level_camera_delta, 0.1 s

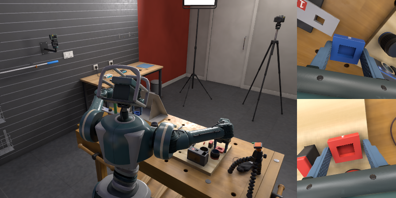R 494 929 1233, 0 100 0, 78 0 -63, 64. L -98 798 1537, -1 100 0, 94 0 -35, 55. Base. Camera 969, 0 40 92, 100 1 0

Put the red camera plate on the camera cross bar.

R500500500500500500460 L500500500500500500490 B500500500
